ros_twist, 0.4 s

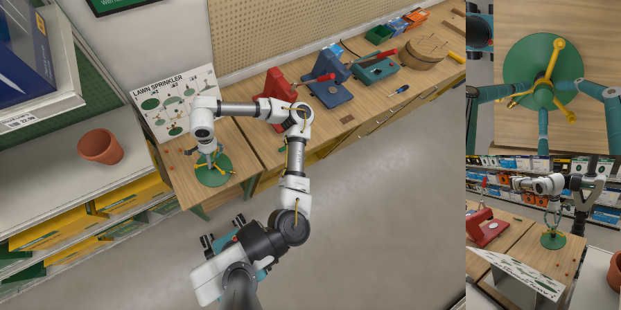R 439 -113 122, 0 0 -100, 91 -42 0, 43, tips 0 -28 199, 24 14 199, -25 14 199. Camera 91 -37 911, 37 -20 -91, -48 -88 0

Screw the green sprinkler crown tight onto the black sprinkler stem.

twist: {linear: {x: -0.001, y: 0.001, z: -0.001}, angular: {x: 0.00, y: 0.01, z: 0.01}}
gripper: {position: 0.032}
thumb: {thumb_x: 0.000, thumb_y: 0.013, thumb_z: 0.000}
index: {index_x: -0.010, index_y: -0.004, index_z: 0.001}
middle: {middle_x: 0.015, middle_y: -0.009, middle_z: 0.000}
